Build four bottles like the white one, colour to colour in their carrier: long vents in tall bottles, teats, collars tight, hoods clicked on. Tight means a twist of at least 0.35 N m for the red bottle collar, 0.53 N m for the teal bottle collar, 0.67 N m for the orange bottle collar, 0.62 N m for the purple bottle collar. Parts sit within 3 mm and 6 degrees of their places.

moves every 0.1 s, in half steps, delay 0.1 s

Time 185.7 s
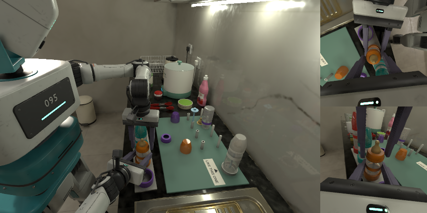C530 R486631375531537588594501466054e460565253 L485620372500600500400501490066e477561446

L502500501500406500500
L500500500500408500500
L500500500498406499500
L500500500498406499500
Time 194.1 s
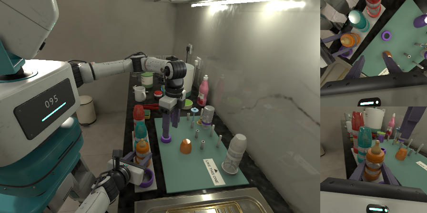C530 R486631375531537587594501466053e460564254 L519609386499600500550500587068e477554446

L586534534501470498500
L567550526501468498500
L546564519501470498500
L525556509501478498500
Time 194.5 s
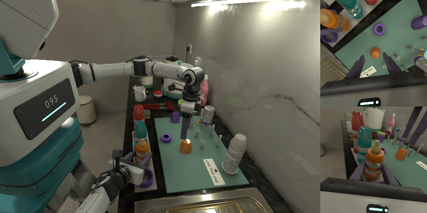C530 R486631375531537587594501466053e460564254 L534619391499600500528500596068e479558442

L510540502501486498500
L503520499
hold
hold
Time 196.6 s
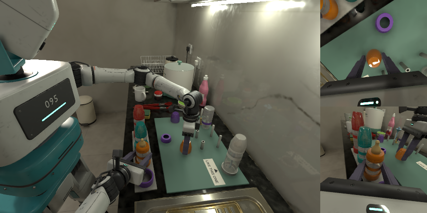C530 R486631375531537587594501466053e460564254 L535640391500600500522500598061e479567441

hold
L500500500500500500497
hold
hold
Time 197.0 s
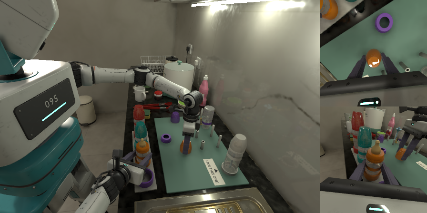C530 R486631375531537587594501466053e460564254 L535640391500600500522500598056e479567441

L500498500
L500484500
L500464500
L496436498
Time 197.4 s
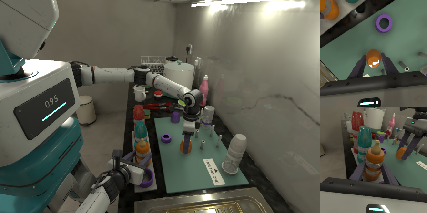C530 R486631375531537587594501466053e460564253 L535636391500600500522500598056e479566441

L485416493
L459416484
L432432476
L415444468
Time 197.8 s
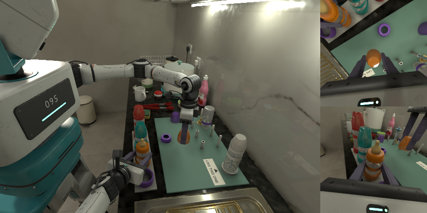C530 R486631375531537587594501466053e460564253 L527619388501600500522500598056e478559445

L410450466
L411452464
L409454463
L409454463e499470497
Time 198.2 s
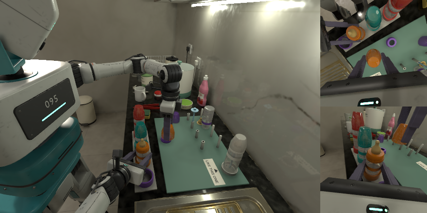C530 R486631375531537587594501466053e460564253 L507608380501600500522499598056e477554448

L408456465e501468492
L410462466e504476491
L416478467e502468490
L448518479e500480496
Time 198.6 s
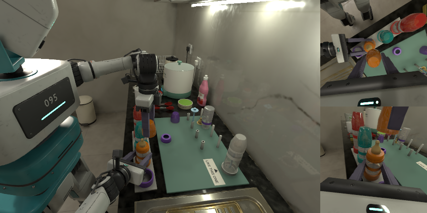C530 R486631375531537587594501466053e460565253 L488600373501600500522499598056e477547446

L482550492e500512504
L499554497
L500542500
L500522500
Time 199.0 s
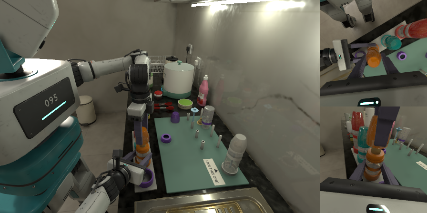C530 R486631375531537587594501466053e460564254 L485610372500600501522500598056e477550446

hold
hold
hold
L501510498
L501518498498498499500
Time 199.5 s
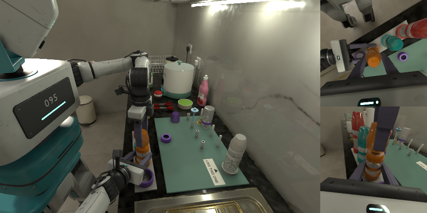C530 R486631375531537587594501466053e460564254 L485611372500600500522500598056e477551446

L503516499498494499500
L502508501500488500500
L500504500500478500500
L500502500500468500500
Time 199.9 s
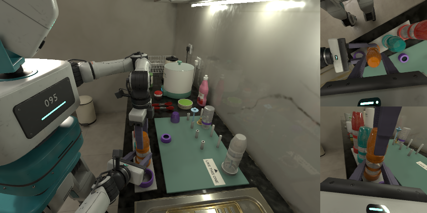C530 R486631375531537587594501466053e460564254 L486614372500600500515500599056e477552447

L500502500500464500500
L500502500500464500500
L500502500500464500500
L500502500500462500500
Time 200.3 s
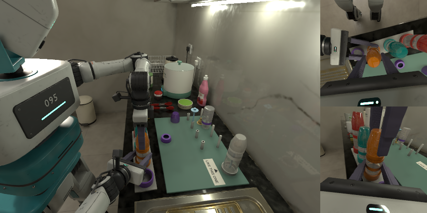C530 R486631375531537587594501466053e460564254 L485614372500600500488500599056e477552447

L500502500500462500500
L500504500500464500500
L502504501500466500500
L502504501500466500500
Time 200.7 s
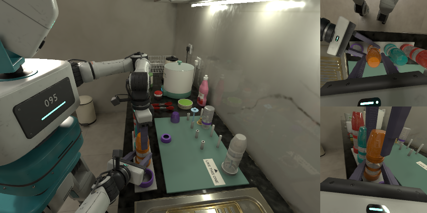C530 R486631375531537587594501466053e460564253 L485615372500600500461500592056e477553447

L500504500500474500500
L499504502500484500510
L500502500500492500500
hold
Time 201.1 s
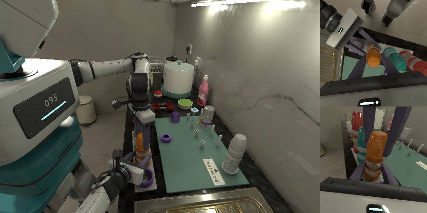C530 R486631375531537587594501466053e460564254 L485615372500600500445500584056e477553447

hold
hold
hold
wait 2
L500490500
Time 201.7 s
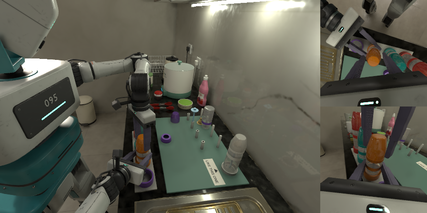C530 R486631375531537587594501466053e460564254 L486615372500600500445500584066e477553447

L499478502
L500462500e498474499
L500452500
L500458500
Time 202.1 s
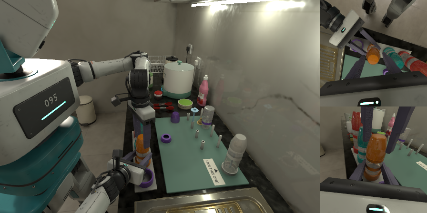C530 R486631375531537587594501466053e460565254 L485609372500600500445500584066e477548446

L500474500
L500488500
hold
hold
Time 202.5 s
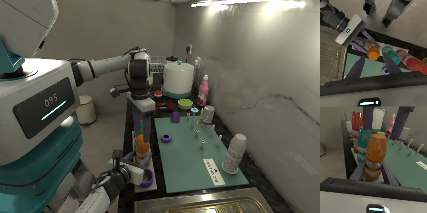C530 R486631375531537587594501466053e460564254 L485604372500600500445500584066e477547446

L500500500500500500460
L500500500500500500460
L500500500500500500460
hold
L502500501500500500460
L502500501500500500480
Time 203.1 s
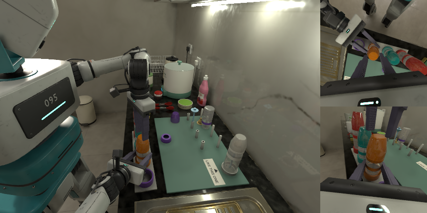C530 R486631375531537587594501466053e460564254 L485604372500600500445500584026e477547446

hold
L500502500
hold
L500506500
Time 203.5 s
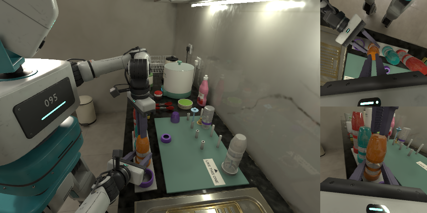C530 R486631375531537587594501466053e460565253 L485604372500600500445500584014e477547446

L500512500
L500516500
L500518500
L501524498
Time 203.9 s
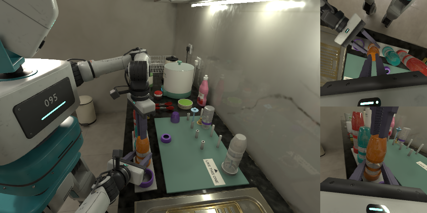C530 R486631375531537587594501466053e460564254 L485606372501600500445500584014e477548446

L503528499
L503528499
hold
hold
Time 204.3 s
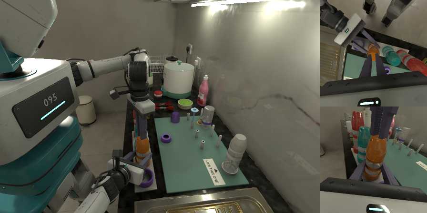C530 R486631375532537587594501466053e460564254 L485606372501600500445500584014e477548446

R500502500502500501521 L501510498
L502492501500498500503
L507470503497488501500
R500502500500500500500 L515452511495478502510
L531466525490470502500
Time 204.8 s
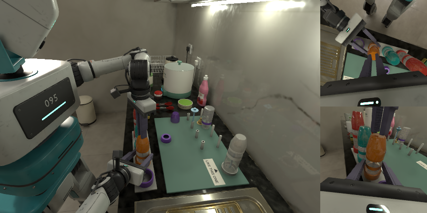C530 R486632375531537587594501466074e460565253 L486602373500600499440500580024e476546447

R501496498 L547490537488466501508
R497494488 L558502542489464500500
R491486472 L558504542490464498508
R483474451505502504500 L555504543490464498500
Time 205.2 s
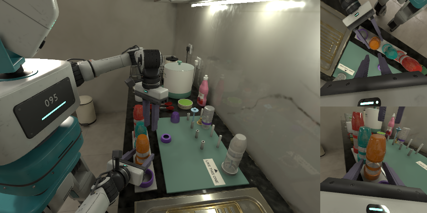C530 R486631373531537587594501466074e458564250 L497599381500600491422506562040e471548457

R480460438509506509500 L555504543487464499508
R493448448515510511500 L555504543489464500500
R512438468518510515500 L558504542489464500508e477502527
R522434481518510515500 L558502542490464498500
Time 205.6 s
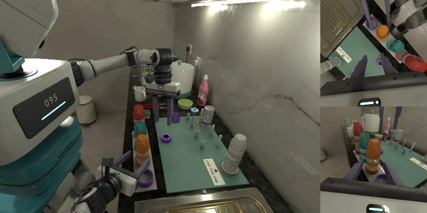C530 R483621361534532588592510461074e446564236 L509600390504598483408510537056e466550463

R526430486518512515503 L557502543490464498508
R528430486518512515500 L557504543489464500500
R528430486518510515504 L557504543489464500504
R530430487518510515500 L557502543488464497500
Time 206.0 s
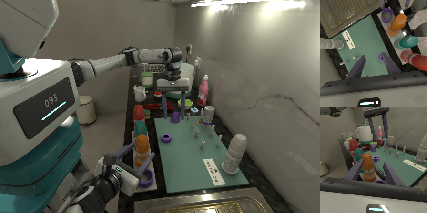C530 R489606358538525589586526456078e440562231 L522600399510597477401512509068e463552467

R528430486518512515500 L557502543488464497500
R528430486518512515500 L559502544489464500500
R528430486519512515500 L559502544489464500500
R531430485519512515500 L557502543490464498500
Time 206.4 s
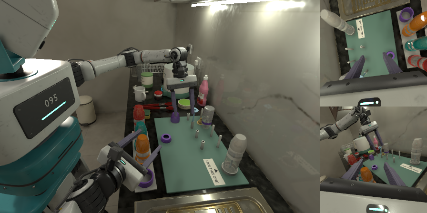C530 R496590355544517588578541453078e437559228 L535601409517594472403512481068e462553468

R528430486518512515500 L557502543490464498500
R528430486516512514500 L558502546490464498500
R529432485518512513500 L559502544490464498500
R529434485518510513500 L559502544489464500500
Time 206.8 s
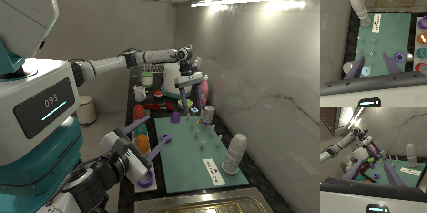C530 R502575352550511586568556453078e435553227 L548601419526592470412510454068e463554467

R529436485518510515500 L559502544489464500500
R526442486518512515500 L558504546490464498500
R525448487518512515500 L558502546488464497500
R524456487518512515500 L556502545490464498500
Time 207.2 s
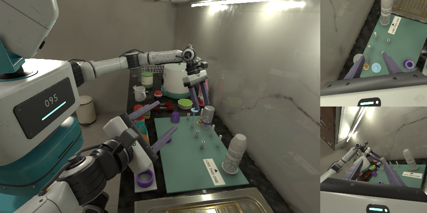C530 R508561348556505583557569456078e434547227 L561602429534589471428505431068e466555463

R524462487518512515500 L554502542492468499500
R523470488518512515500e502480505 L541502531494476499500
R520476489518512515500e504486506 L525500522495482498500
R518484489518510515500 L512500512
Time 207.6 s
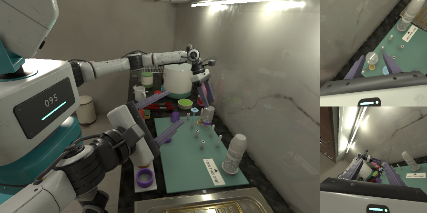C530 R513553345563501578545581462078e434544228 L571602436540587473444500417068e469555459

R518490489518510515500
R518498489518514515500
R518506490519514517500
R518518490522514519500
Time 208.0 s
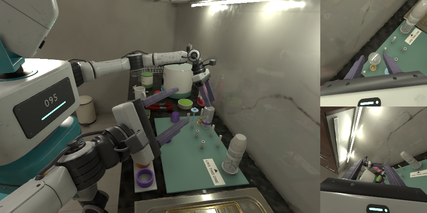C530 R517552343570499572532590470078e436545228 L572602437542587473446500416068e469555459

R516532490524516520500
R513546491526516520500
R512558492525516522500
R510570493523516521500e518552513 Le500502500
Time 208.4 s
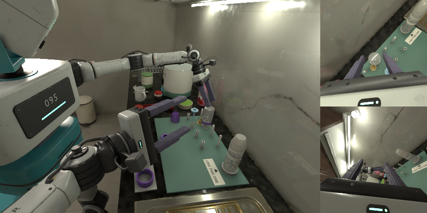C530 R520560341578498563515598485078e439555230 L572602437542587473446500416068e469555459

R505576494522516519500e519554517
R503564497516512514500
R501542498509506509500
R501520498505504504500
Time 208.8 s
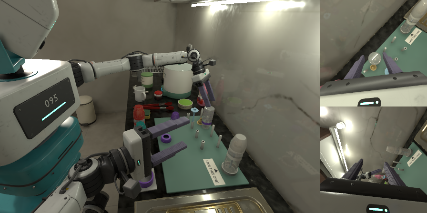C530 R521574340584500554501600499078e442565232 L572602437542587473446500416068e469555459

hold
hold
hold
L503512499
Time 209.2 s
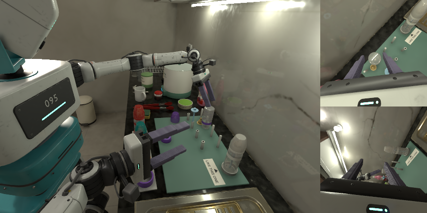C530 R521576340585500553500600500078e442565233 L572602437542587473446500416068e469555459

L503528497
L503542497
L501548498e501514503
L500542500e498508504
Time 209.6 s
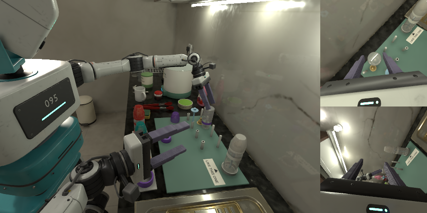C530 R521576340585500553500600500078e442565233 L573609437542587473446500416068e470558459

L499532502e501508503
L500518500e502506501
R500500500 Le500504500
L500498500500500500500
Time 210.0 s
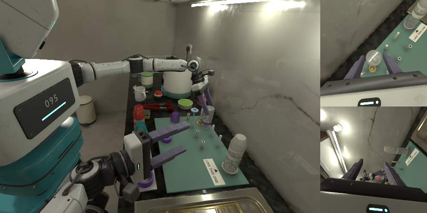C530 R521576340585500553500600500078e442565233 L573615437542587473446500416068e469560459

L500500500500500500485
L500502500
hold
hold
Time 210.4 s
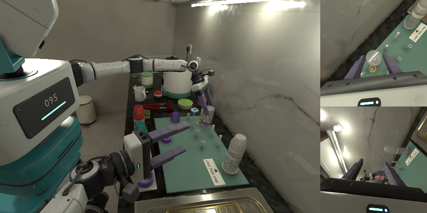C530 R521576340585500553500600500078e442565233 L573615437542587473446500416055e469560459

L500496500
L500484500
L500466500
L500438500
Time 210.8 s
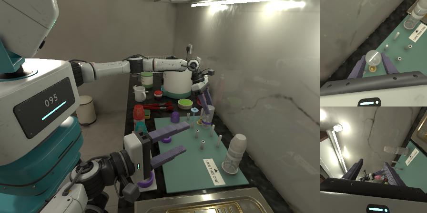C530 R521576340585500553500600500078e442565233 L573613437542587473446500416055e469558459

L501416498
L499412497494496504500
L496420494489492506500
L489446475481488509500
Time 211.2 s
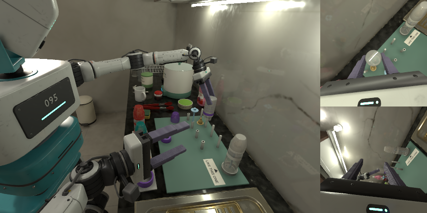C530 R521576340585500553500600500078e442565233 L572595437541587471448497415055e471551457

L480474456475484513500
L474488445472482514500
L473492444472482514500
L473492444472482514500
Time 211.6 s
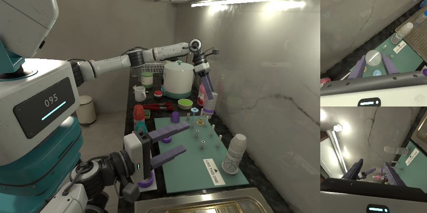C530 R521576340585500553500600500078e442565233 L568589427537584460460476412055e469551459

L472492439470482513500
L472492439470482513500
L473492442472482514500
L473490442472482514500
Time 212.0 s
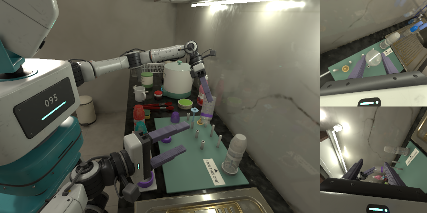C530 R521576340585500553500600500078e442565233 L562588414536577448476454415055e466554464

L473490442470482513500
L473490442470482513500
L474492445472482514500
L474490445472482514500
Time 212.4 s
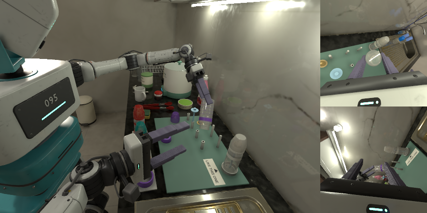C530 R521576340585500553500600500078e442565233 L556585401537569437493435425055e462558468

L473490442470482513500
L475490443470482513500
L474490445470482513500e482504516
L474490445472482514500
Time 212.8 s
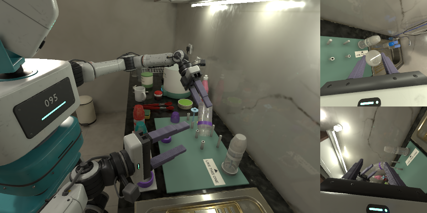C530 R521576340585500553500600500078e442565233 L550583389540558429510420441055e458560472

L474488445472482514500
L475488443470482513500
L476490445470482513500
L478490446472482514500
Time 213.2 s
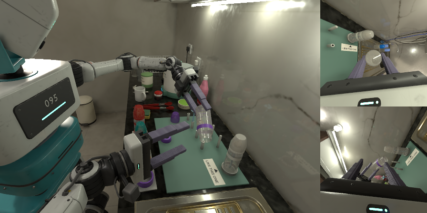C530 R521576340585500553500600500078e442565233 L545581376545545423526411463055e455561474

L476490445472482514500
L476490445472482514500
L477490448472482514500
L477490448472484514500
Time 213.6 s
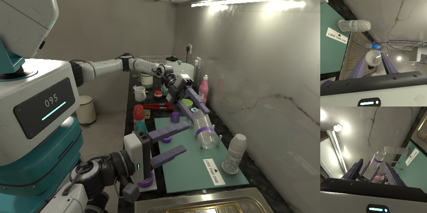C530 R521576340585500553500600500078e442565233 L540579365552534422539409486055e455560474

L477492453475486513500e511520490
L482492463481488509500e509536491
L491494476486490507500e505532494
L497496488490496502500e505512494
